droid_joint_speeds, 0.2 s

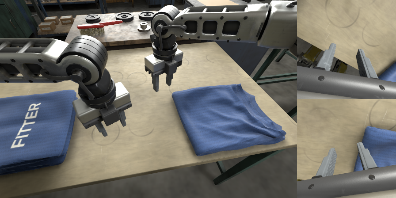R joints 96 17 -101 81 -84 82 31, 488 -49 911, 1 -3 -100, 54 -84 3, 45. L joints 87 38 -90 129 -93 89 123, 316 96 917, 1 -3 -100, 54 -84 3, 45. Torso joints 384. Base. Head 0 49. Camera 118 0 1255, 66 0 -75, 0 -100 0

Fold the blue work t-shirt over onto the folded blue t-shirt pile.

[-0.01, 0.09, -0.08, 0.00, -0.07, -0.01, 0.29, 0.59, -0.09, -0.79, -0.03, -0.21, -0.17, -0.04, 0.19, 0.59, 0.000, 0.000, 0.000, 0.00, 0.00, 0.00]
